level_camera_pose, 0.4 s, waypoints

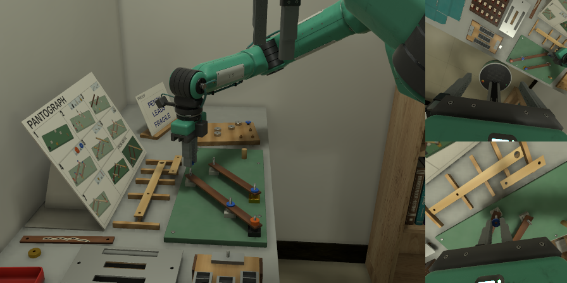R -61 493 1011, 0 100 1, 42 -1 91, 18. L 90 124 660, 0 100 0, -21 0 98, 110. Base. Camera 1361, 0 40 92, 100 0 0
R485623503500600501542499591018 L523531415500600500479500598110 B500500500

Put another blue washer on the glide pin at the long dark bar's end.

R485624503500600501542499591000
